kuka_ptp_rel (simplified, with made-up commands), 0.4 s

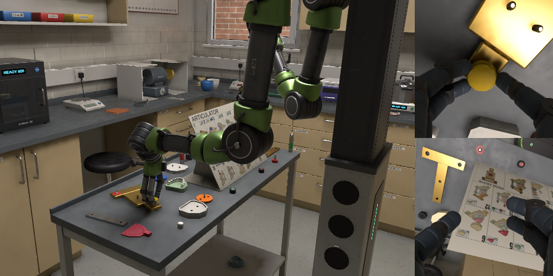R joints 33 4 134 -21 -102 -158, 381 -462 334, 0 0 -100, -41 91 0, 48, tips 0 -34 146, 12 32 147, -12 32 147. L joints 1 -2 89 39 -78 97, 466 163 41, 2 2 -100, 23 -97 -1, 24, tips 0 21 146, 12 -21 147, -12 -21 146. Torso joints 837. Base. Camera -286 1003 590, 52 -80 -29, -83 -55 2

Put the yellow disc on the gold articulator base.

R: GRIP(48.8)
L: PTP_REL {A1 0.10, A2 0.12, A3 -0.65, A4 0.08, A5 0.35, A6 -0.42}
L: GRIP(9.7)
L: SET_thumb({thumb_x 0.0, thumb_y 3.2, thumb_z 1.0})
L: SET_index({index_x 0.0, index_y -2.9, index_z 0.2})
L: SET_middle({middle_x 0.0, middle_y -2.6, middle_z -0.1})
